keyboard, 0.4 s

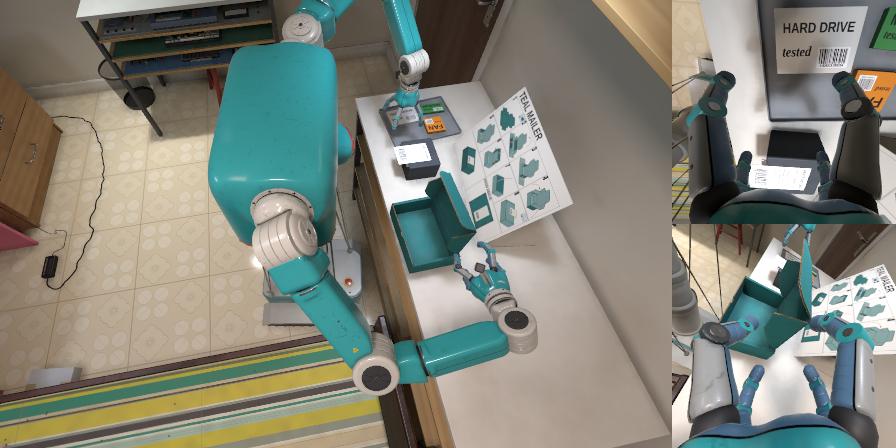R 332 796 308, -8 47 88, 97 22 -3, 74, tips 0 -44 123, 44 0 123, 0 44 123, -44 0 123. L 227 908 899, 0 100 0, 51 0 86, 126, tips 0 70 123, 70 0 123, 0 -69 124, -70 0 123. Base. Camera 1014, -1 89 46, 100 1 0

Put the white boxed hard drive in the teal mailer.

L> d14 f34 w68 q1 x1
